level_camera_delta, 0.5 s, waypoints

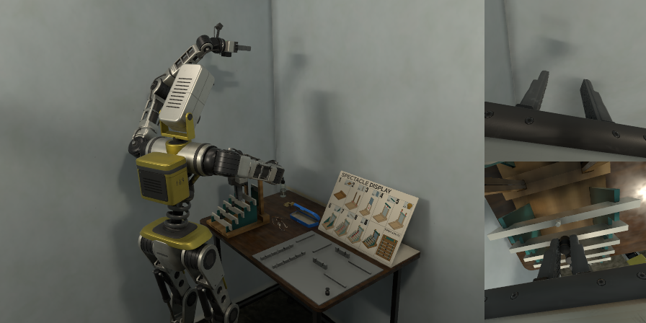R -67 874 1945, 0 100 0, 56 0 -83, 15. L 1 169 2029, 82 17 55, 55 0 -83, 48. Base. Camera 1018, -2 33 94, 100 6 0

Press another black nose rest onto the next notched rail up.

R500501501500500500513 L500500500 B500500500
